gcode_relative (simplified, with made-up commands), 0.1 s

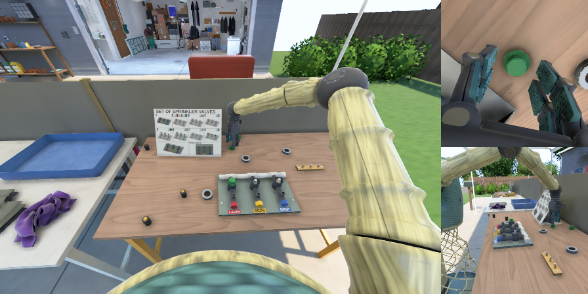R 888 -84 57, 0 0 -100, -87 -49 0, 55. Base. Head 0 41. Camera 135 -1 666, 76 -1 -65, -1 -100 0

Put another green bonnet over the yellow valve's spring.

G91 G1 X-1.5 Y-0.3 Z-4.7
